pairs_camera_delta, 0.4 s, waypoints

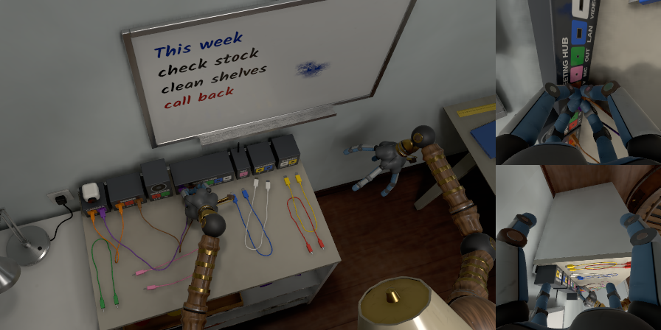R 462 28 1893, -53 45 71, -51 50 -70, 195, tips 0 -110 179, 109 0 179, 0 109 179, -109 0 179. L -209 104 1866, -34 -35 87, 80 38 46, 4, tips 0 16 177, 7 3 171, -2 -7 171, -16 -4 177. Base. Camera 1755, 4 -47 -88

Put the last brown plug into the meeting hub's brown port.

R: thumb thumb_x=+0 thumb_y=+0 thumb_z=+0 middle middle_x=+0 middle_y=+0 middle_z=+0 ring ring_x=+0 ring_y=+0 ring_z=+0 | L: position x=-1 y=-4 z=+3 rotation rx=+0.1 ry=+0.0 rz=+0.0 grip=-4 thumb thumb_x=+0 thumb_y=-20 thumb_z=-13 index index_x=-17 index_y=-3 index_z=-13 middle middle_x=+2 middle_y=+16 middle_z=-11 ring ring_x=+30 ring_y=+11 ring_z=-21 | base forward=+0 left=+0 turn_left=+0.0
